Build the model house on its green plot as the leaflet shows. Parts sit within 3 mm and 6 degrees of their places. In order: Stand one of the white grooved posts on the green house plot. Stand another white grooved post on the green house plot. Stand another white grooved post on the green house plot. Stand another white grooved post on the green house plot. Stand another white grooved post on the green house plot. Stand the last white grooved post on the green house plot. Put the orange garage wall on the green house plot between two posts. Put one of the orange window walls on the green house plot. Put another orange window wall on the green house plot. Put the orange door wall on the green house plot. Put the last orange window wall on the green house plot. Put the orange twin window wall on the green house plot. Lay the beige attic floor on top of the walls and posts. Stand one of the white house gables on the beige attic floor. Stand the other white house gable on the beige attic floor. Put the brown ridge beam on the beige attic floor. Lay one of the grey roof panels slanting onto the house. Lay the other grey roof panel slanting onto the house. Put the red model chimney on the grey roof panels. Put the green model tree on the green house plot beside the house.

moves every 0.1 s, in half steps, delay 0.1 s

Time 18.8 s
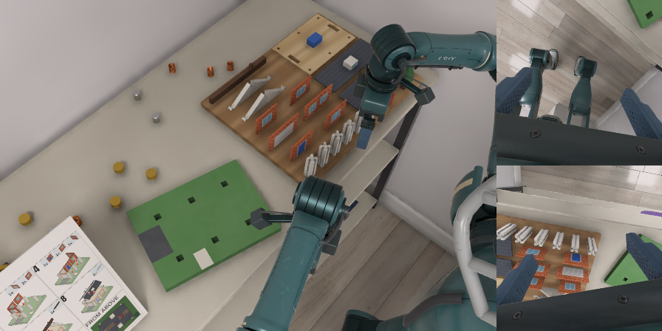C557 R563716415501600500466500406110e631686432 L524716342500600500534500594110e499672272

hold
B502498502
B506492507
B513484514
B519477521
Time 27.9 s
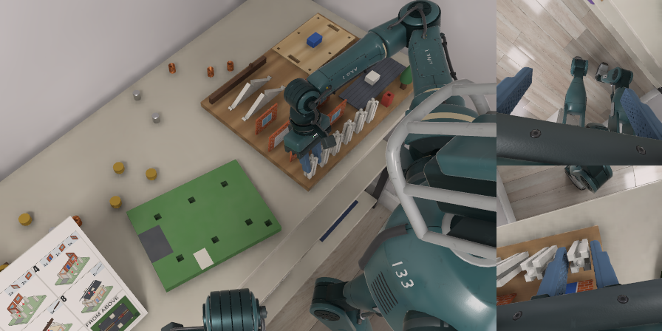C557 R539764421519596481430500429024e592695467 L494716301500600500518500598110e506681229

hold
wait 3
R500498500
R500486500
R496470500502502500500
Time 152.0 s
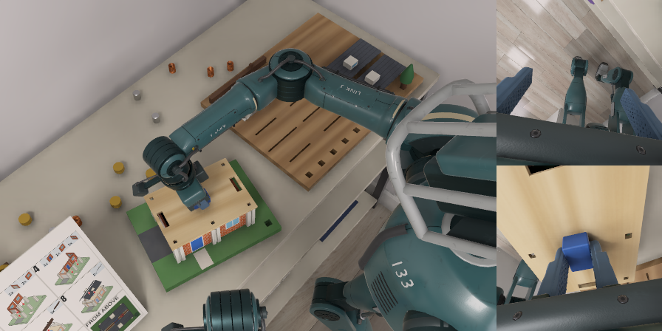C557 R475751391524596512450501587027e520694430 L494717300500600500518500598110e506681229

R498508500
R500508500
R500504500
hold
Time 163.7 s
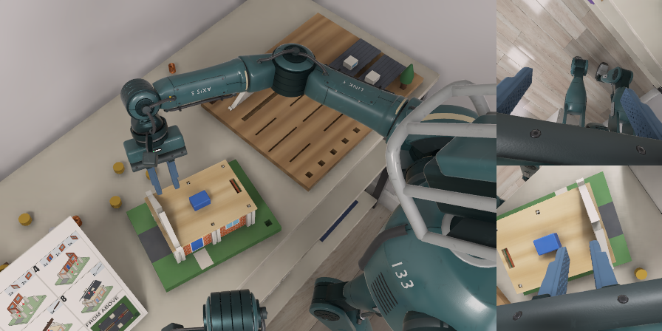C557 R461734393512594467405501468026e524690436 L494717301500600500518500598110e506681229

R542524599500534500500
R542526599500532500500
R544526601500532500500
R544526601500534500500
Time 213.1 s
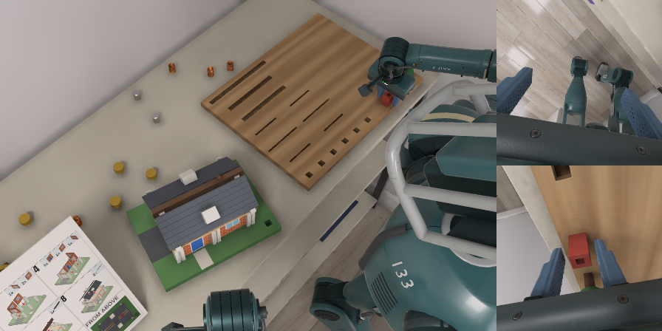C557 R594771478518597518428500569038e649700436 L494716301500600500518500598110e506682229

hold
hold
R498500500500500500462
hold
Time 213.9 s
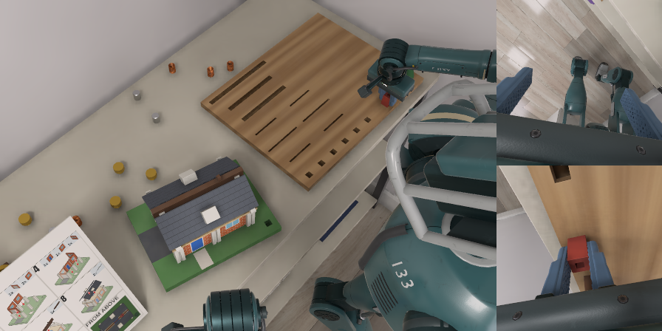C557 R594772478518597518428500569021e649700436 L494717301500600500518500598110e506682229

R500492500
R498476500
R481462488500502500500e500498502
R453452466500504500500e489500517
R430452450500506500500e471504537
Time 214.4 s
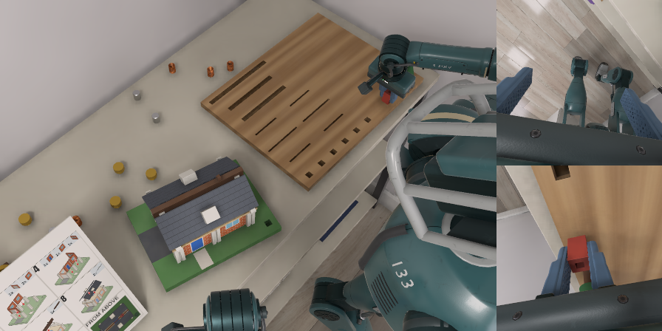C557 R592766476518597518429500570021e648699437 L494716301500600500518500598110e506681229

R417460441500506500500e456504552
R413464437500506500500e443504561
R413466437498506500500e427488568
R411466437498506500500e416478571
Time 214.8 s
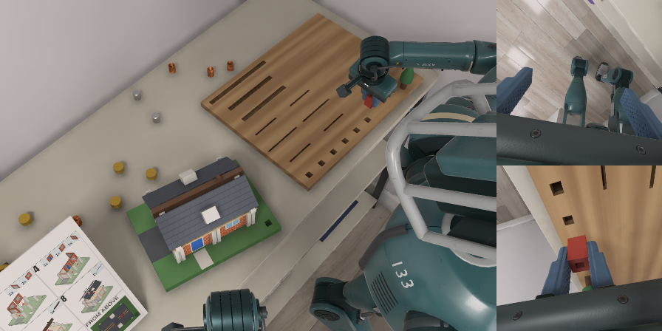C557 R575757464519597518431500573021e637699449 L494716301500600500518500598110e506682229

R410468435498506500500
R412468435500508500500
R412468435500508500500
R412468435500508502500
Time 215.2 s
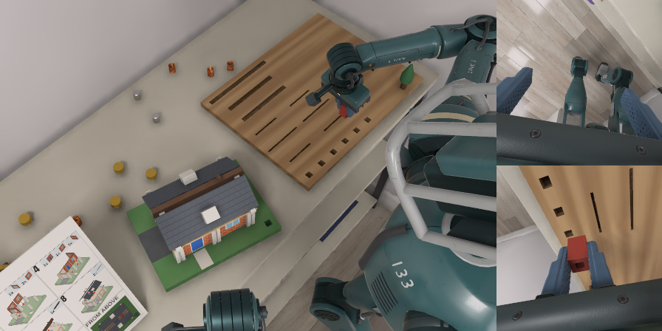C557 R559751452520596517434500576021e621696460 L494716301500600500518500598110e506682229

R412468435498506502500
R412468435498506500500
R410466435498506500500
R412466435500506500500e373468498
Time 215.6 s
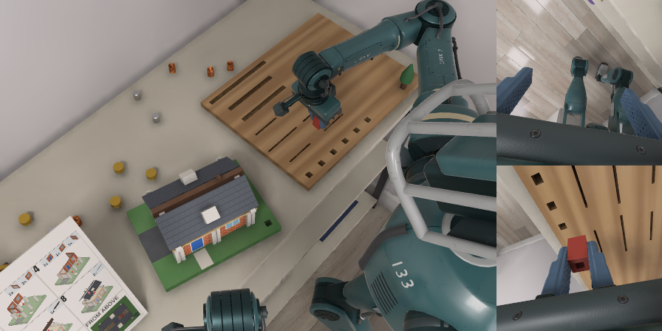C557 R541745438521597516438500579021e594693467 L494716301500600500518500598110e506682229

R412466435500506500500e379462488
R413468437500508502500
R415468437500508500500
R414466435500506500500
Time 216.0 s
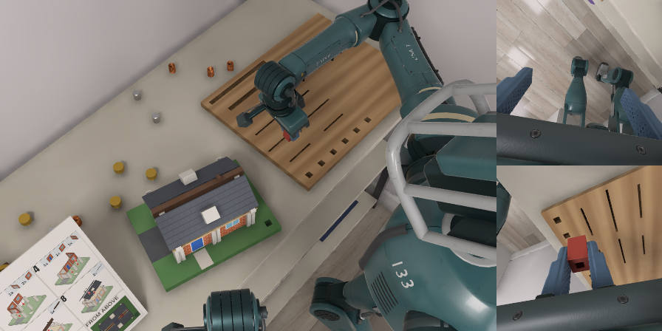C557 R520737423522596515443500582021e562685463 L494717300500600500518500598110e506682229

R414468435500506500500
R412468435498506502500e409464445
R413468437498506502500e421446438
R415474439500506502500e424454432
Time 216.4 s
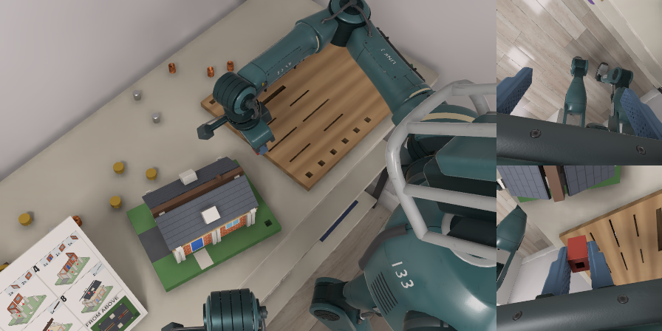C557 R505731411523596514446501584021e546680455 L494716301500600500518500598110e506682229

R417484439500506502500
R432502449500504500500
R459520469500502500500
R483524487
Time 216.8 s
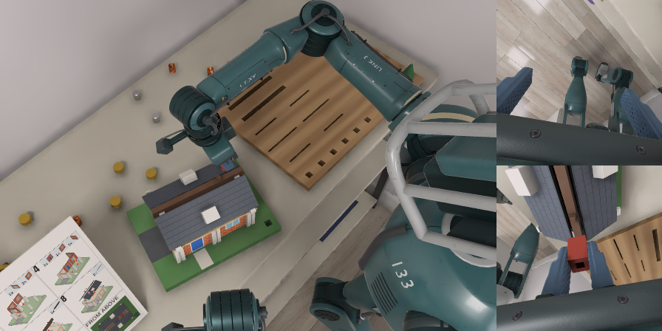C557 R488727399524596513450501586021e531674440 L494717300500600500518500598110e506682229

R496514498
hold
hold
hold
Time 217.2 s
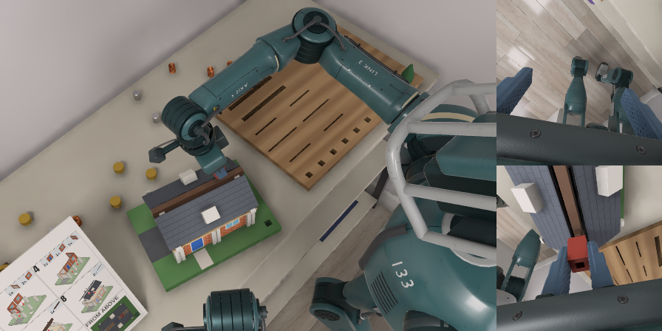C557 R485730397523596513450501587021e529676439 L494716301500600500518500598110e506682229

R498506500500502500500
R498512500
R498512500
R500508500
R498506500
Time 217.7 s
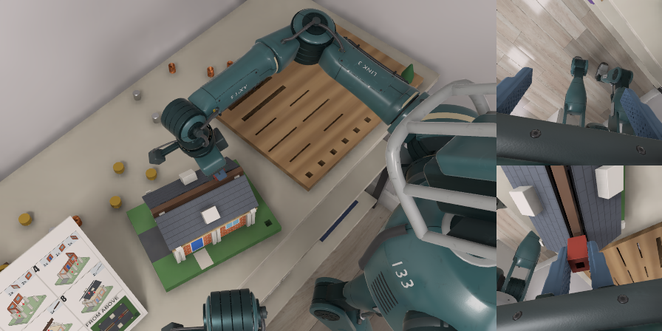C557 R485732397524596512451501587021e529677439 L494717301500600500518500598110e506682229

R498506500
R500506500
R504504500
R504506500
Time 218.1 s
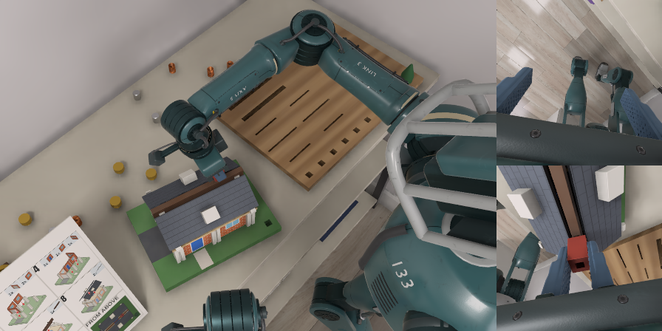C557 R485733397523596513451501587021e529677439 L494717300500600500518500598110e506682229

R500510500
hold
hold
hold
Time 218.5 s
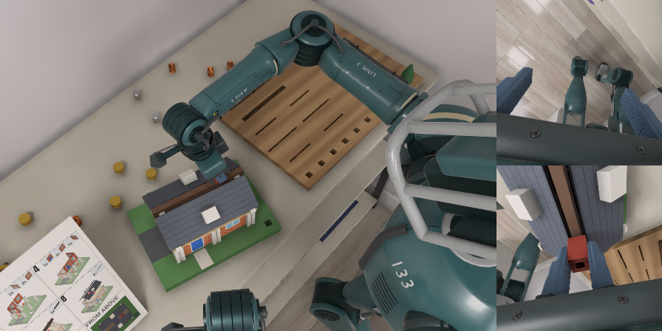C557 R485735397524596512451501587021e529678439 L494716300500600500518500598110e506682229

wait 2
R500504500
R500508500
R500510500502500498500
R500506500502500498515
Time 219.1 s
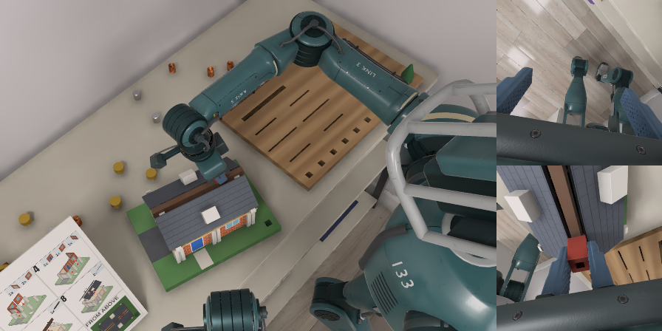C557 R485736397524596513451501587021e529678439 L494716301500600500518500598110e506682229

R500504500500500500500
hold
hold
R500496500
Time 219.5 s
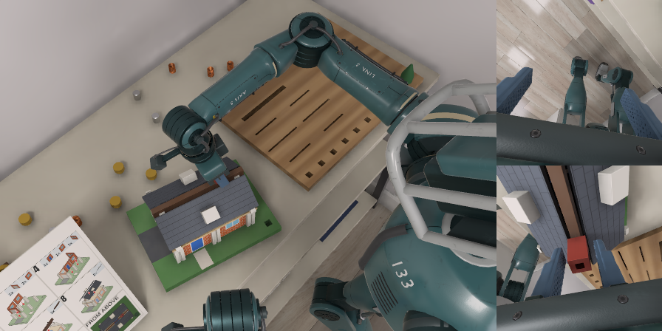C557 R485737397524596513451501587036e529679439 L494716301500600500518500598110e506682229

R500484500
R502466502500500500514
R515444513498498502500
R532434525496496504500
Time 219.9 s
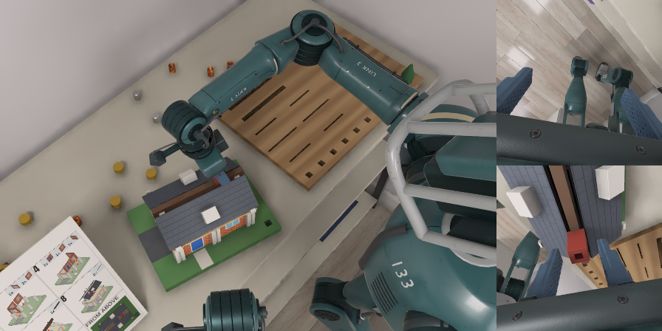C557 R486732397524596513451501587049e529677439 L494717300500600500518500598110e506682229

R556454546497496506500
R575484560497496506500
R586508567495496506500e599514576
R586516567495494506500e606518570
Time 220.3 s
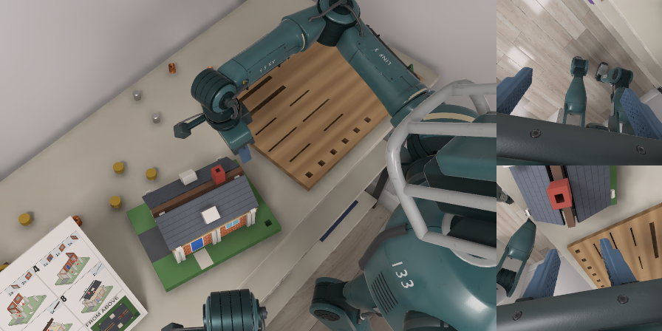C557 R501725409518598510447501585050e546675454 L494717301500600500518500598110e506682229

R586520565495494506500
R586520565495494506500
R586520567495494506500
R586520567495496506500
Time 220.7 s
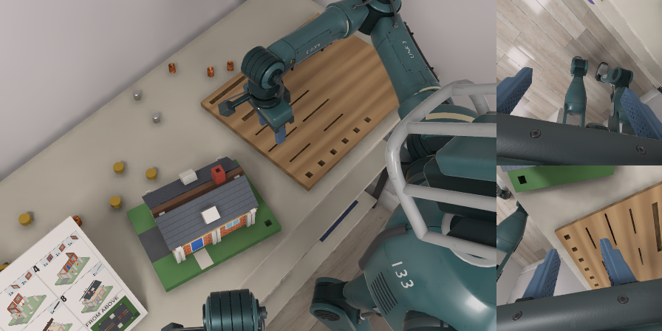C557 R518729423512599507443501582050e571683465 L494717301500600500518500598110e506682229

R586520567495496506500
R586520567495494506500
R586520567497494506500
R586520567497496506500
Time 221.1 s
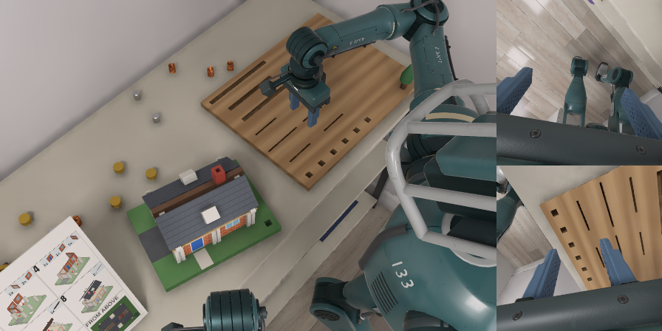C557 R534733435506600503441501580050e592691467 L494717301500600500518500598110e506682229

R588520565495496506500
R588520565495494506500
R588520567495494506500e618522440
R586520567495494506500e613494433
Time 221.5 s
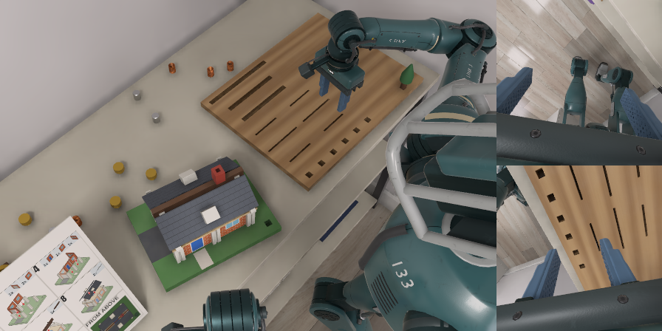C557 R554737451500600498437501578050e626702456 L494717301500600500518500598110e506682229

R588520567495494506500e601476430
R588518567495494508500e581484431
R588520565495496506500e563500439
R586518565497496506500e548512446
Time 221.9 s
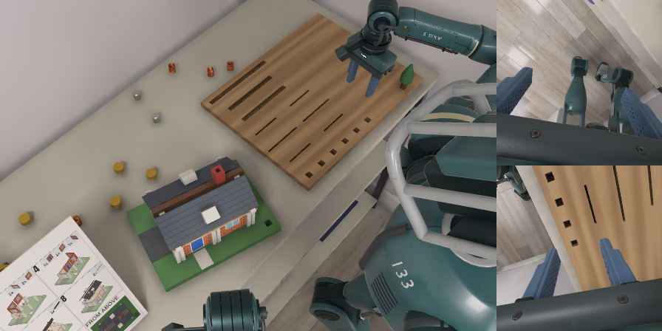C557 R570741463495600494435501576050e641699445 L494717300500600500518500598110e506682229

R586520565497494506500e533514457
R586520565495494506500e527510464
R587522563495494506500e518506474
R585520563495494506500e511506483
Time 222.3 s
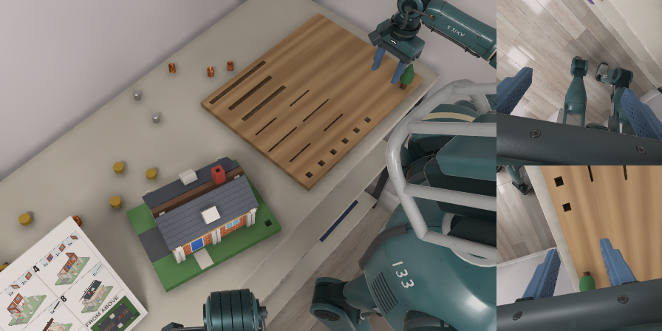C557 R590745478490599489432501573050e650702434 L494717300500600500518500598110e506682229

R583522561495494506500e503506494
R577524558494494504500e498508500
R556526542496496502500e496506504
R532522525498496502500
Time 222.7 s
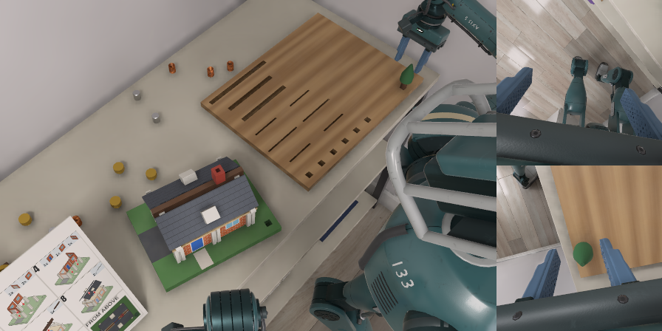C557 R605750490486598485429501571050e650703434 L494716301500600500518500598110e506682229

R513514511
hold
hold
R498500500
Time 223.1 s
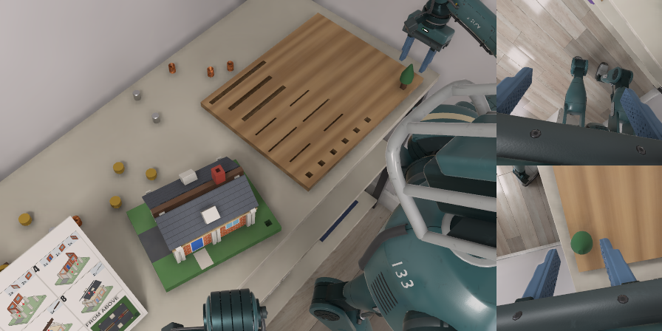C557 R607752491485598484428500570050e650704434 L494716301500600500518500598110e506682229

R498502500
R498510500
R498522500
R500540502
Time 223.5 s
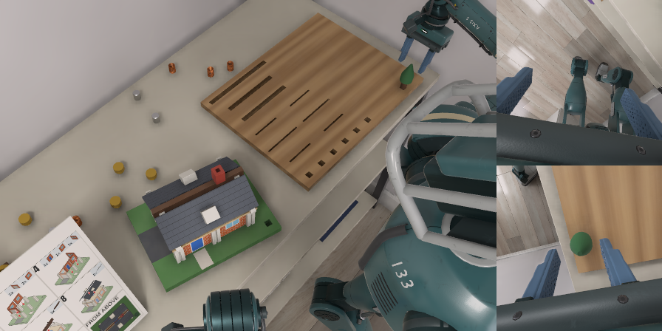C557 R607754492485598484428500570050e650704434 L494717300500600500518500598110e506682229

R500554500
R500554500e498522496
R502546500e496522498
R500530500
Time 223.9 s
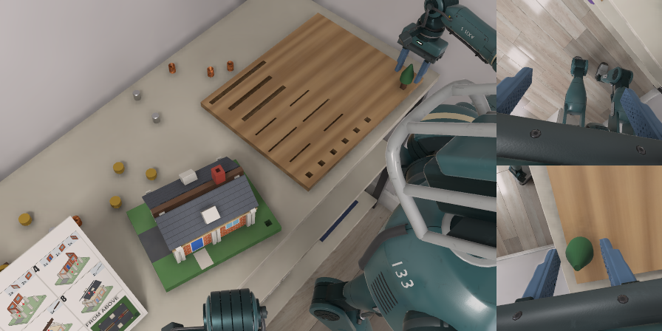C557 R607764492485598484428500570050e649707434 L494716301500600500518500598110e506682229

R500516500
hold
hold
R500500500500500500478
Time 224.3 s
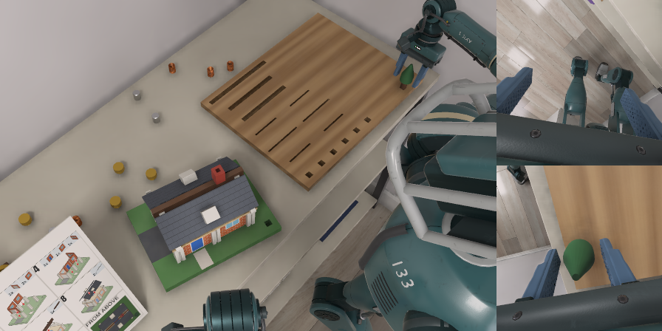C557 R607767492485598484428500570050e649709434 L494717300500600500518500598110e506681229

hold
hold
hold
hold
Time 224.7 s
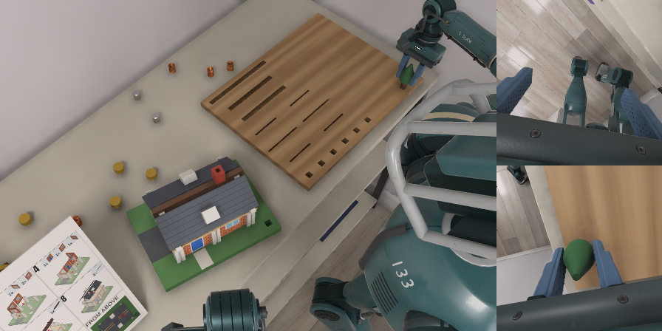C557 R607767492485598484428500570033e649709434 L494717300500600500518500598110e506681229

hold
R500496500
R500484500
R496468498
R479456490500502500500
R458454477
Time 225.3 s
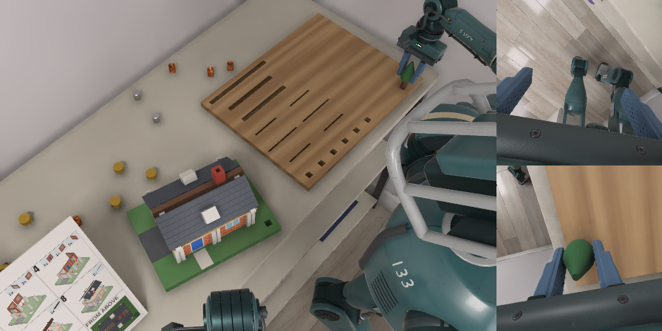C557 R606762491485598484429501570033e649706434 L494716301500600500518500598110e506681229

R433466461500504500500e500502500
R414482451500506500500
R403494446500506500500
R401498444500506500500e486502519
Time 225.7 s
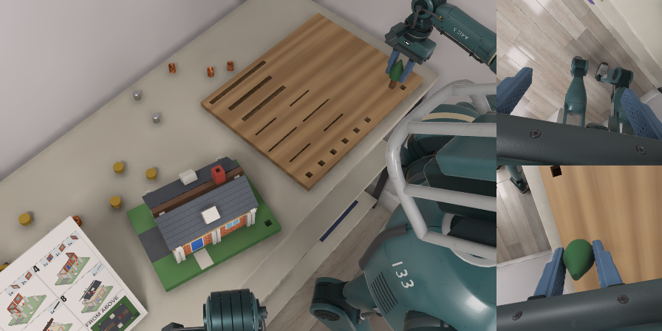C557 R594757484485598485431500572033e649706434 L494717300500600500518500598110e506682229

R401500444500506502500e478506526
R401500444498506502500e473506532
R401500444498506500500e467502539
R403498444500506500500e459498543
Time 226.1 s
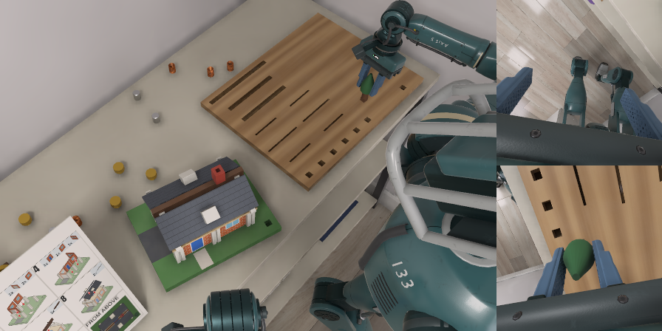C557 R574756472485598486434500575033e645707440 L494717300500600500518500598110e506682229

R403498442500506502500e454494546
R405500440500506502500e446490549
R408500435500506500500e438486551
R410498433500506500500e430482552
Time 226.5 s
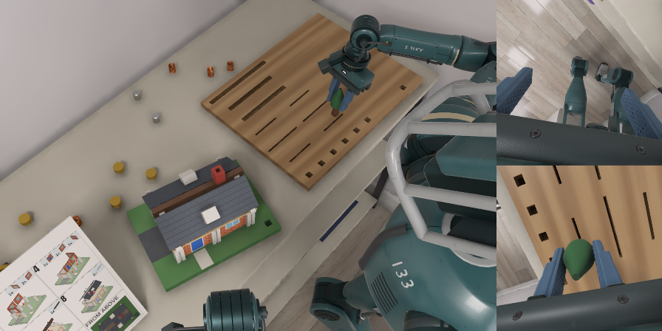C557 R554756460485598487437501578033e635706450 L494716301500600500518500598110e506682229

R414498429500506502500e426480548
R418498424498506502500e417476545
R423500418498506500500e409476542
R427498414500506500500
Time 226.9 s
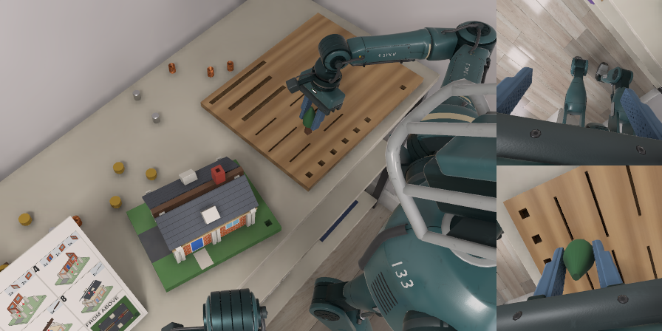C557 R536756445484598487440501580033e619701460 L494716301500600500518500598110e506682229

R434498409500508502500
R444500402
R455500397498506502500
R463498393498506500500
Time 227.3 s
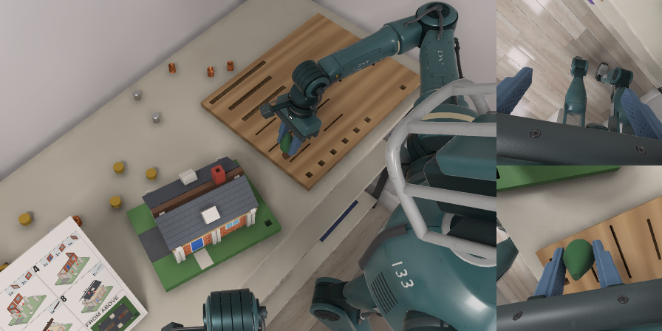C557 R522756426484598488444501583033e597694467 L494717301500600500518500598110e506682229

R469498390498508500500
R471500390500506500500e372470482
R473508394500506500500e369472469
R476514402498506500500e380480462
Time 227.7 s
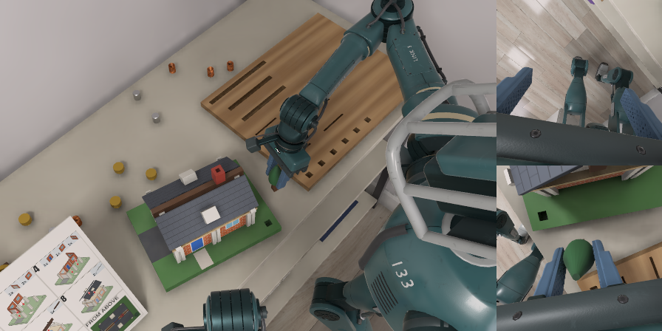C557 R516756403483598489448501585033e572688466 L494717301500600500518500598110e506682229

R484522431
R491524463
R497516486
hold
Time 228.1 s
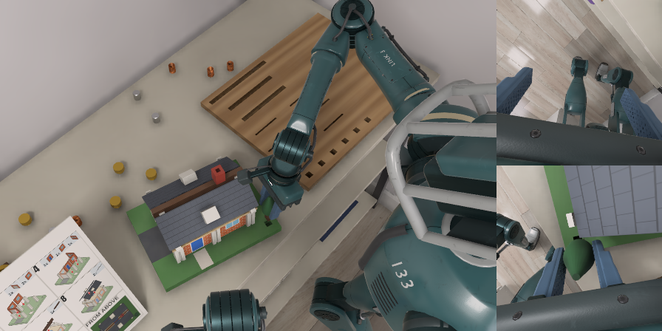C557 R512761388483598489450501587033e552687459 L494717301500600500518500598110e506682229

R500500500
hold
R500502500
R500506500500502500500
R500510500
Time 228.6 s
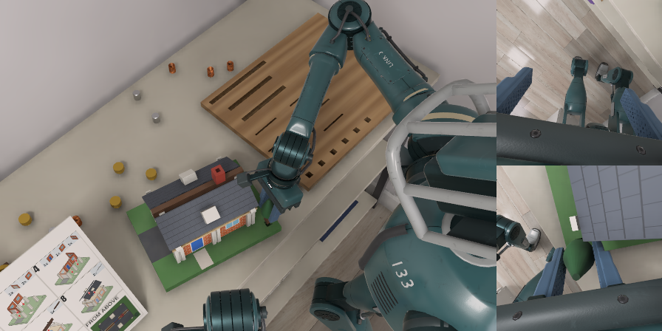C557 R512761388483598489450501587033e552687459 L494717301500600500518500598110e506682229

R500510500
R500508500
R502508500
R502508500
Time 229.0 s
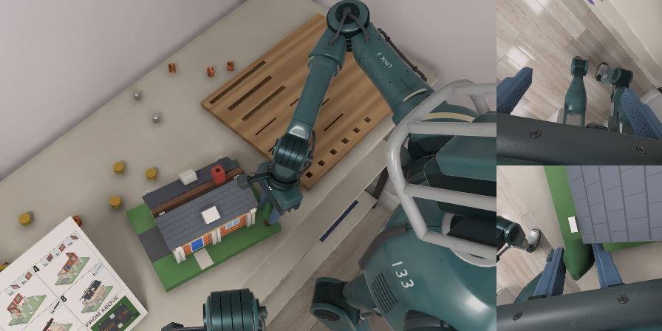C557 R512763388483598489451501587033e552688459 L494717301500600500518500598110e506682229

R500510500
R500510500
R500506500
R500502500
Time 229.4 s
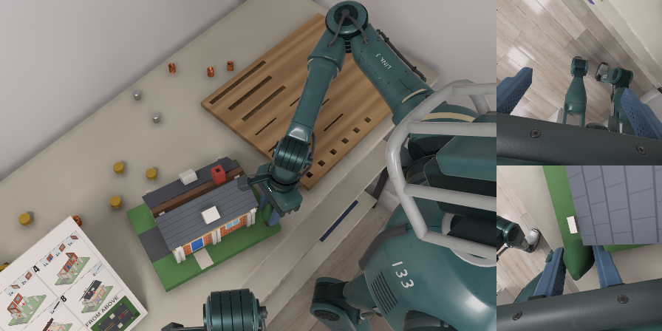C557 R512765388483598489451501587033e551689459 L494717300500600500518500598110e506682229

hold
hold
R500504500
R500508500
R500510500
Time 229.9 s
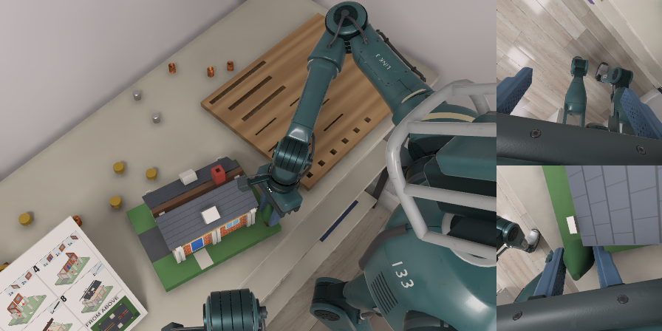C557 R512766388483598489451501587033e551689458 L494716300500600500518500598110e506682229

R500506500502500500515
hold
R500502500500500500500
hold
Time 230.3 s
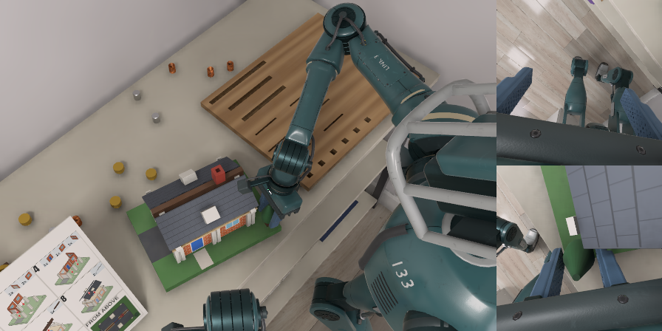C557 R512767388483598490451501587047e550690458 L494717300500600500518500598110e506682229

R500498500
R500484500
R500464500
R500434500
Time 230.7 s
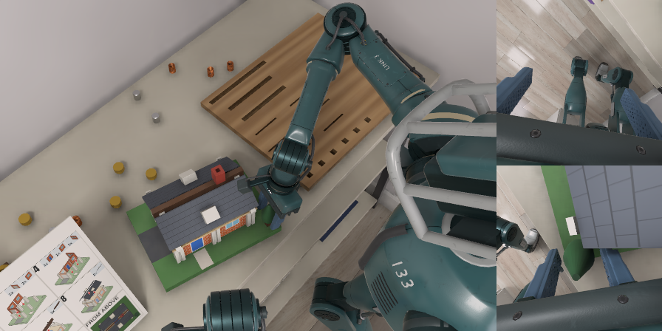C557 R512765388483598489451501587048e551688459 L494717301500600500518500598110e506682229

R500410500e518456505
R501398490e510448497
R502396476e497448490
R504404455e478448480
